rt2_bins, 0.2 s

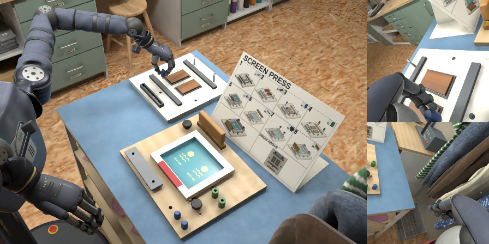R 361 -201 1199, 0 0 -100, 100 0 0, 96, tips 15 -12 123, 21 106 124, 4 106 125, -13 107 122, -28 104 102. L 397 605 952, 0 0 -100, -99 -13 0, 13, tips 15 -31 124, 24 -60 126, 6 -60 126, -10 -43 56, -22 -41 51. Base. Camera 659 -585 1933, -10 68 -72, 99 15 0

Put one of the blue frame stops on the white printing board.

0 128 128 128 128 128 128 0 128 128 128 128 128 128 128 128 128 128 128 128 128 128 128 120 164 123 128 128 128 255 128 128 128 128 128 128 128 128 128 128 128 128 128 128 128 128 128 128
